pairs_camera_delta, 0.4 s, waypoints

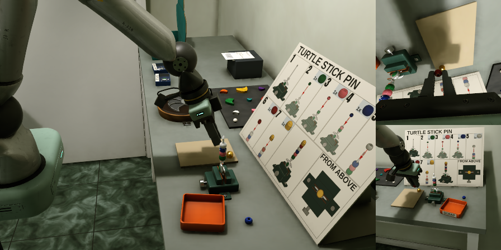R 71 32 909, 40 80 45, 2 -50 87, 15. Camera 1436, 0 -86 -50

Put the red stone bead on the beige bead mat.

position x=+0 y=+39 z=+26 rotation rx=+0.2 ry=-0.1 rz=-0.1 grip=-2
